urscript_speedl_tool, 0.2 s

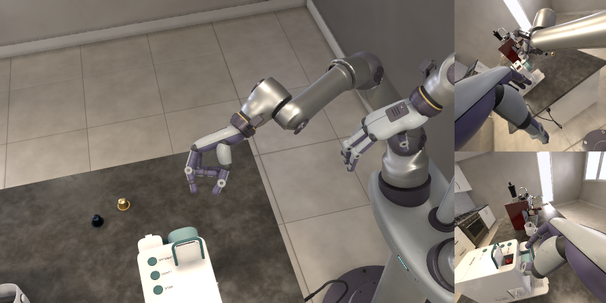R -86 951 705, -15 65 -74, -99 -5 15, 12, tips 17 27 137, 25 75 138, 5 36 98, -11 31 88. L 284 869 732, 0 100 0, 99 0 14, 106, tips 17 12 136, 28 -115 137, 6 -116 138, -18 -116 134. Camera 1291, -3 76 65, 100 4 0

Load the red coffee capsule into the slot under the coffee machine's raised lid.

speedl(in_tool([-0.021, -0.029, -0.080, 0.00, 0.00, 0.00]), a=5) # right
rq_move(225) # right
set_thumb([0.000, 0.000, 0.000]) # right
set_index([0.000, 0.000, 0.000]) # right
set_middle([0.000, 0.000, 0.000]) # right
set_ring([0.000, 0.000, 0.000]) # right
speedl(in_tool([0.000, 0.000, 0.000, 0.00, 0.00, 0.00]), a=5) # left
rq_move(0) # left
set_thumb([0.000, 0.000, 0.000]) # left
set_index([0.000, 0.000, 0.000]) # left
set_middle([0.000, 0.000, 0.000]) # left
set_ring([0.000, 0.000, 0.000]) # left
